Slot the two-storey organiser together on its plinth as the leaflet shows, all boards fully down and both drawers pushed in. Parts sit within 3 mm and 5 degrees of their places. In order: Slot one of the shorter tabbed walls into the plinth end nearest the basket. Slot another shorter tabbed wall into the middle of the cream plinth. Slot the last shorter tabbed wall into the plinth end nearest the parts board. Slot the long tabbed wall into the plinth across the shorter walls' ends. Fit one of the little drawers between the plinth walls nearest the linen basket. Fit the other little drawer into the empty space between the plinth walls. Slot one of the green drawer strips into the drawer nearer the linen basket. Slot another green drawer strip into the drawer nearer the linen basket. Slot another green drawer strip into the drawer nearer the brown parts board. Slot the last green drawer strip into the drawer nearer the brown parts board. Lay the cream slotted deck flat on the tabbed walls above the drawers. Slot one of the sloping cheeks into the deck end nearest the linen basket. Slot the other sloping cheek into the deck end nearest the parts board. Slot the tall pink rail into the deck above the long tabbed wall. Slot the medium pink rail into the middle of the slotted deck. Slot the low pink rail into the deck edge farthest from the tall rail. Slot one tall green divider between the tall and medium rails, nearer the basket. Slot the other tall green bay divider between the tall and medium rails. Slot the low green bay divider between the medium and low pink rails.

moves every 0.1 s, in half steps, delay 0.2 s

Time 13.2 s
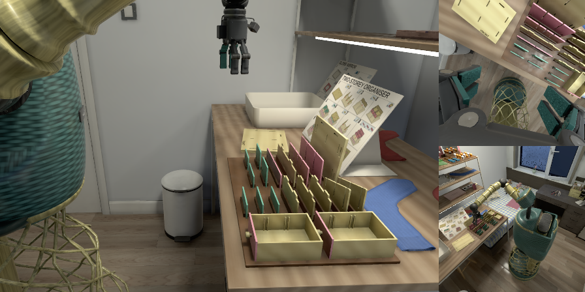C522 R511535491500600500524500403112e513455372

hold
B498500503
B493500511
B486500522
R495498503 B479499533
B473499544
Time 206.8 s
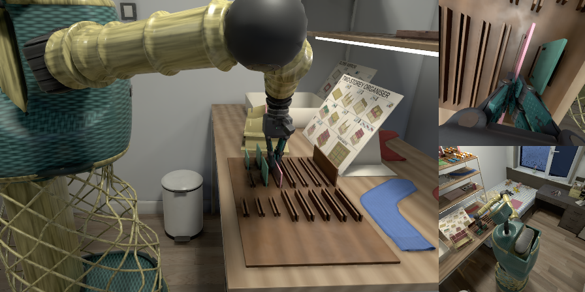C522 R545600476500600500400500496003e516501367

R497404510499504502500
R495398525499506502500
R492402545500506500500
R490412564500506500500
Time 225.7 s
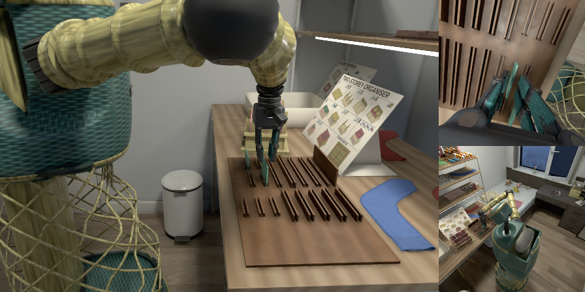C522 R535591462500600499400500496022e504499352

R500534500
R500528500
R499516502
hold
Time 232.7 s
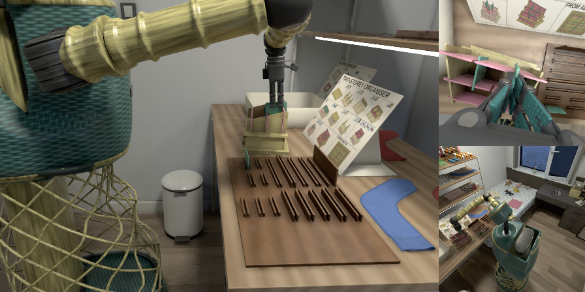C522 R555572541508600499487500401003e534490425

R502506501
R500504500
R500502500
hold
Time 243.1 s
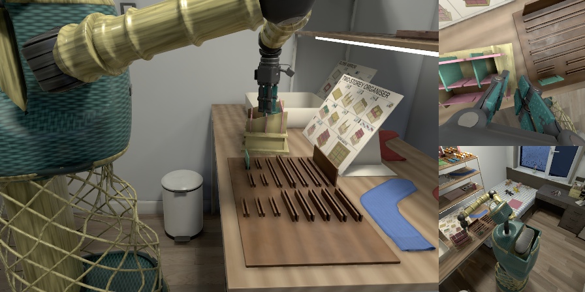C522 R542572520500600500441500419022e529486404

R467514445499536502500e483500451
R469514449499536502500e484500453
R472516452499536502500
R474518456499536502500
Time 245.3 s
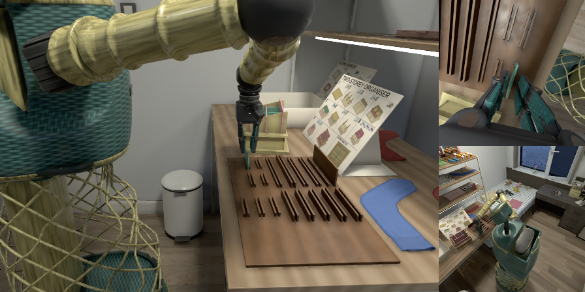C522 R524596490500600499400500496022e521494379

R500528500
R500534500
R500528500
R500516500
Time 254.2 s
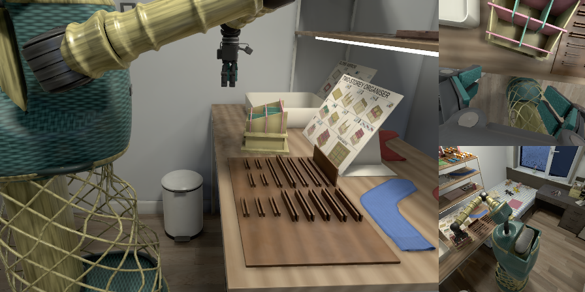C522 R511557556499600500488500401111e531479439

hold
hold
hold
hold
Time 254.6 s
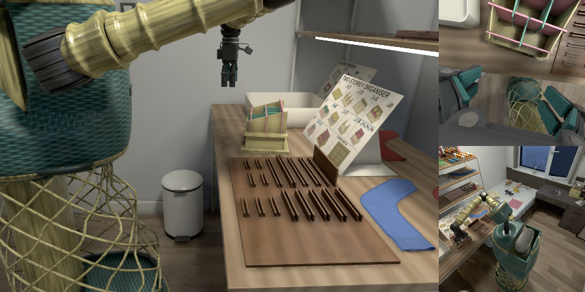C522 R511557556499600500488500401111e531479439

hold
hold
hold
hold
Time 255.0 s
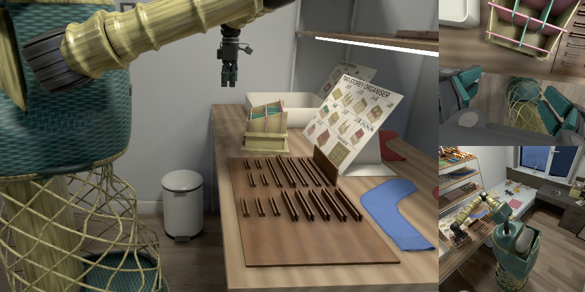C522 R511557556499600500488500401111e531479439

done
